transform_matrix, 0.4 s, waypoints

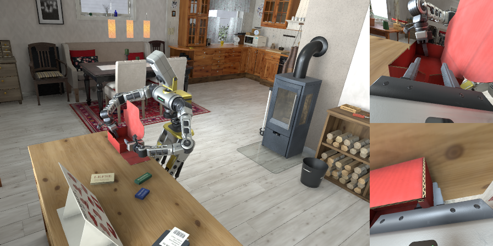R 426 -115 850, -36 -1 -93, 1 -100 0, 10. L 409 105 914, 0 -100 -5, -100 0 0, 53. Base. Camera 1054 1672 1795, -53 -75 -40, -83 55 6
right matrix: 0.934 0.005 -0.356 0.426 0.003 -1.000 -0.006 -0.115 -0.356 0.005 -0.934 0.850; gripper: 0.010
left matrix: -0.004 -1.000 0.000 0.409 -0.046 0.000 -0.999 0.105 0.999 -0.004 -0.046 0.914; gripper: 0.053
base: 0.000 0.000 0.000

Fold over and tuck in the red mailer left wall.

right matrix: 0.913 0.000 -0.408 0.423 -0.001 -1.000 -0.001 -0.116 -0.408 0.001 -0.913 0.846; gripper: 0.025
left matrix: 0.000 -1.000 -0.009 0.409 -0.061 0.009 -0.998 0.106 0.998 0.000 -0.061 0.908; gripper: 0.054
